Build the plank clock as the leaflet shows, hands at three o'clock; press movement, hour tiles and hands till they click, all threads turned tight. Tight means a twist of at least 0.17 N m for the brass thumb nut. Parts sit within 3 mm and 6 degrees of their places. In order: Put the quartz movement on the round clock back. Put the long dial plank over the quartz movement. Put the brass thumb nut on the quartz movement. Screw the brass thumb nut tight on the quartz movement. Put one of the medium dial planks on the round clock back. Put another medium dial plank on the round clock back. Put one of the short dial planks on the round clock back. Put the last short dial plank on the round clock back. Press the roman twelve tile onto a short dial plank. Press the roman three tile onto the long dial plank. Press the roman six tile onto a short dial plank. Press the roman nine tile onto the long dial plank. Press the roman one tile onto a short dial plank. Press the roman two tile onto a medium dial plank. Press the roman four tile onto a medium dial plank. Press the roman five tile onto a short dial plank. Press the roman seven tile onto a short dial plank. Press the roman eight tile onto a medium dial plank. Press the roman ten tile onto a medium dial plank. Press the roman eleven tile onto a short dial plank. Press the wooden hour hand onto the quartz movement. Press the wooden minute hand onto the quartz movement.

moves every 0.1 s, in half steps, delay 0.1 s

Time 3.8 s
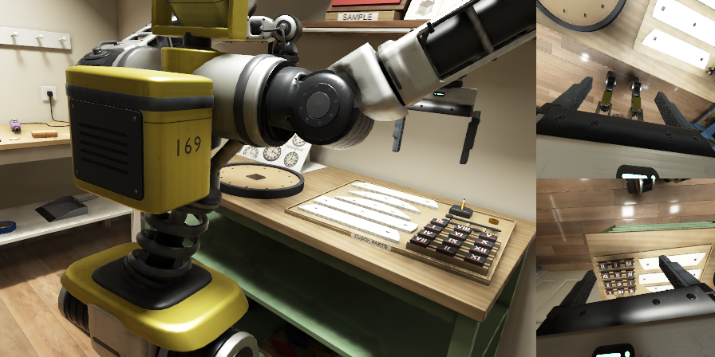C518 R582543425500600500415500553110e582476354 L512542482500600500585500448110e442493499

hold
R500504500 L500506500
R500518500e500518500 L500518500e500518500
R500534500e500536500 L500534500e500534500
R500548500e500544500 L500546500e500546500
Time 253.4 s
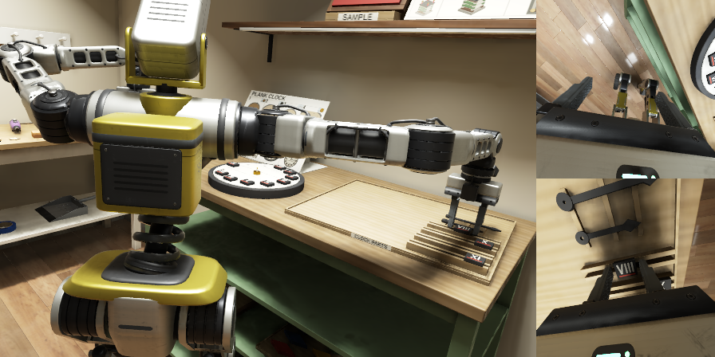C518 R631596465500600500578500437047e577538417 L413563525500600500600500500110e347519497

R500500500500500500460
R500500500500500500460
R500500500500500500465
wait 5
R500486500
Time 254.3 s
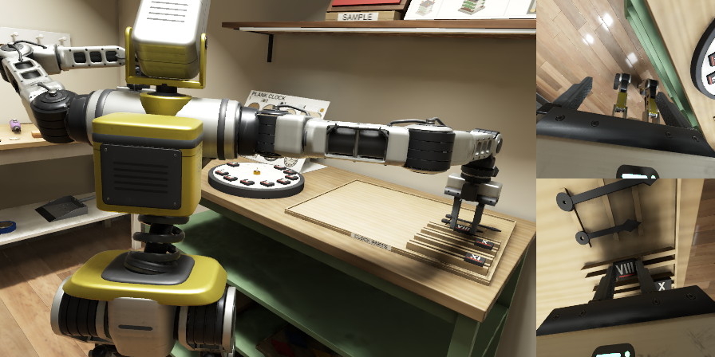C518 R631596465500600500578500438035e577537417 L413563525500600500600500500110e347519497

R498470502
R489446504
R477430514
R449444531e497496493
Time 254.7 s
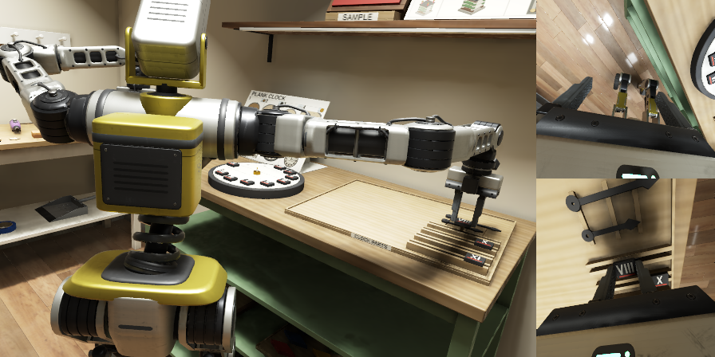C518 R629587466500600500578500438035e576535416 L413563525500600500600500500110e347519497

R421470548
R410488556
R405498557500502502500
R405500559e504502509
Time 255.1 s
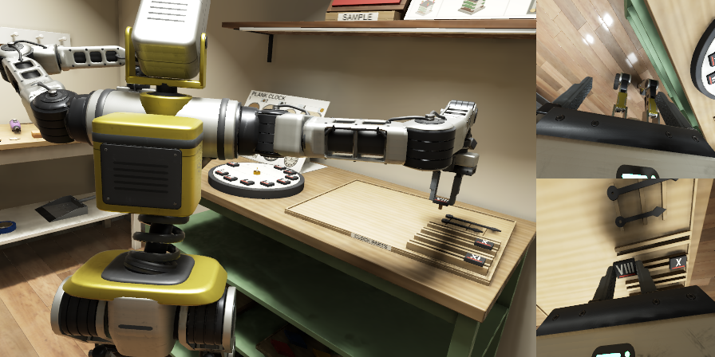C518 R613581476501600500578499437035e576535415 L413563525500600500600500500110e347519497

R404502561e507508514
R402502560502502502500e510508520
R403502558e514504533
R405500559e516504542
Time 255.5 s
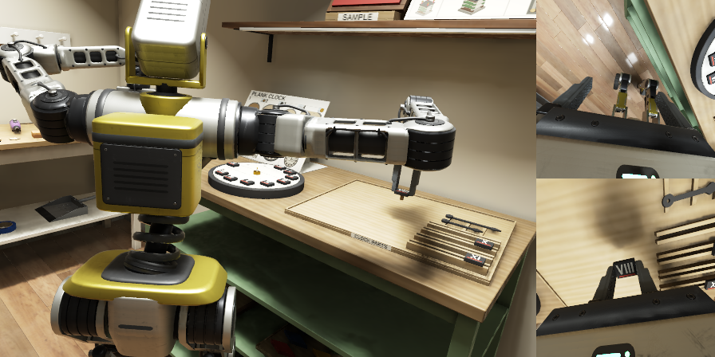C518 R592581488500600500577500436035e578536419 L413563525500600500600500500110e347519497

R407500557500502500500e518508553
R405500557
R405500559
R405502557
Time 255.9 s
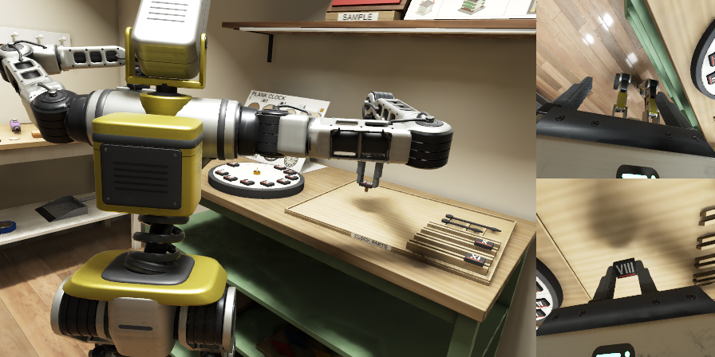C518 R572581501501600500576499435035e582538432 L413563525500600500600500500110e347519497

R405502557500502502500
R407500557
R407500559
R405500559500502500500
